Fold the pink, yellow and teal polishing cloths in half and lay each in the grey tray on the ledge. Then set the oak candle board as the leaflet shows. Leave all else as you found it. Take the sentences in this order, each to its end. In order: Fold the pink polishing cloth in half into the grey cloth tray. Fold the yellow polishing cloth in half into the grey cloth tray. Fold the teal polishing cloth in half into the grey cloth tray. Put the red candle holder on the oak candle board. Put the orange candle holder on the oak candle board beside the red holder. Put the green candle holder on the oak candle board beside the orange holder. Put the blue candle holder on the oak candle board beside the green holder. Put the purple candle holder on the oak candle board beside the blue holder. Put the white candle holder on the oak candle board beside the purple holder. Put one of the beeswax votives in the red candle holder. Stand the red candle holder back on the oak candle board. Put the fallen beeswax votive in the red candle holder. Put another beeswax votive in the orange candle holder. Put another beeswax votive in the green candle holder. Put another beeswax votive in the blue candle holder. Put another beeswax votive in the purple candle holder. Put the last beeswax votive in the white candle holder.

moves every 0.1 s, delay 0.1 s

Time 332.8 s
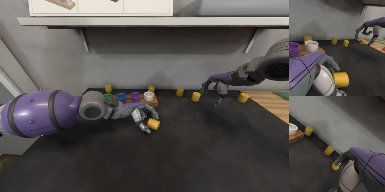C535 R567558333500600508492492599065t515506624i524587625m506586625r490541566e620525249 L506576314565570469458499409055t515488625i524419625m507418625r490459566e396540275 E500535

L504497499508500516500e513483513
L504497499507500516500
L504498499507500515500
L504498498507500515500
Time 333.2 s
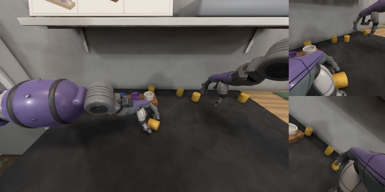C535 R567558333500600508492492599065t515506624i524587625m507586625r490541566e620525249 L507576314547586478458499409055t515488625i524419625m507418625r490459566e401533280 E500535

L504498497507500516500
L504498498507500516500
L505499498507501515500
L505499498507501515500
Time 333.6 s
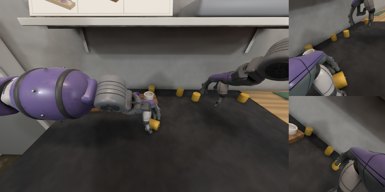C535 R567558333500600508492492599065t515506624i524587625m506586625r490541566e619525249 L508575313526596487458499409055t515488625i524419625m507418625r490459566e409526286 E500535

L504499498508500516500e527478511
L504499498508500516500e529478510
L504500498507500516500
L504501498507500515500
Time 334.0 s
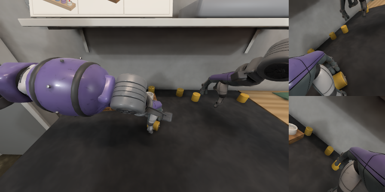C535 R567558333500600508492492599065t515506624i524587625m506586625r490541566e619525249 L509575313504600498458500409055t515488625i524419625m507418625r490459566e421519291 E500535

L505500498507500515500
L505500498507500516500
L504501498507500516500
L504501498507500515500
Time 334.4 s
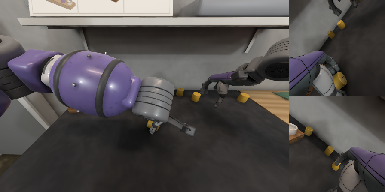C535 R567558333500600508492492599065t515506624i524587625m506586625r490541566e620525249 L510575312481598508458500409055t515488625i524419625m507418625r490459566e434513294 E500535

L504502498507500515500
L505502498507500516500e536488499
L504502498508501516500
L504502498508501515500
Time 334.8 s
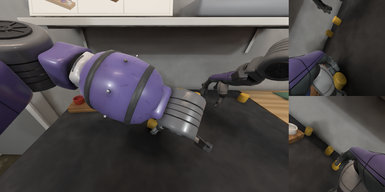C535 R567558333500600508492492599065t515506624i524587625m507586625r490541566e620525249 L511575312459590518458499409055t515488625i524419625m507418625r490459566e449508294 E500535

L503502498507500514500e529503499
L502503499506500513500e524512501
L502502499504500510500e515513502
L501502499503500507500
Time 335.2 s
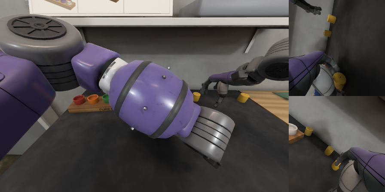C535 R567558333500600508492492599065t515506624i524587625m506586625r490541566e619525249 L511576312442577527458500409055t515488625i524419625m507418625r490459566e461509294 E500535

Le506504500
hold
hold
hold
